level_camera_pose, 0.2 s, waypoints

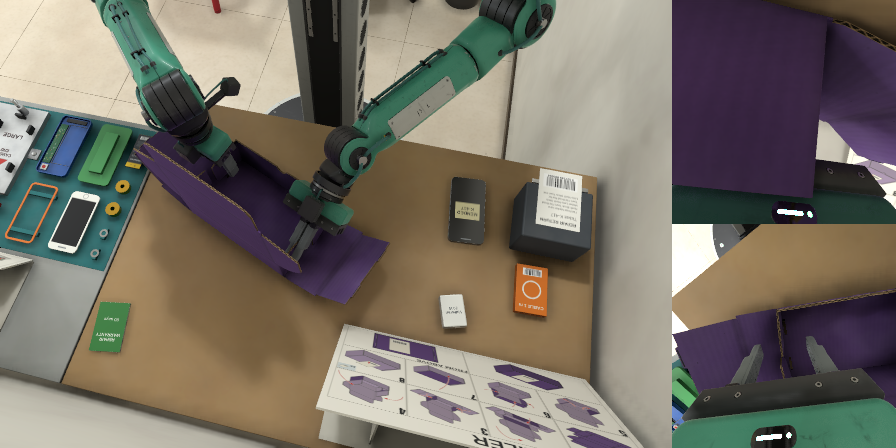R -238 803 461, 7 99 8, 82 -1 -57, 64. L -89 825 282, -49 53 -69, 82 0 -58, 2. Base. Camera 876, -1 93 38, 100 2 0
R441701365507599508582499443064 L478706320451553431582500442002 B500500500

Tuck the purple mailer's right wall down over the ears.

R436691367497600495582499442064 L478708320451551429582499443000
